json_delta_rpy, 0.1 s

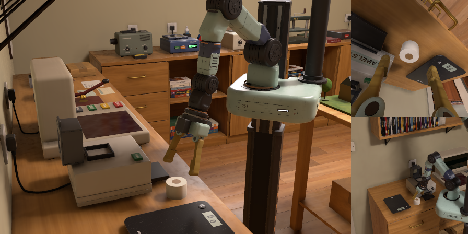R 348 -141 889, 35 -17 -92, 44 90 0, 88. Camera 1207 220 1356, -86 -38 -34, -40 92 -1

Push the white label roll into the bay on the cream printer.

{"arm": {"position": {"x": 2.9, "y": -2.8, "z": -6.2}, "rotation": {"roll": 0.0, "pitch": 0.0, "yaw": -0.1}, "grip": 1.00}}
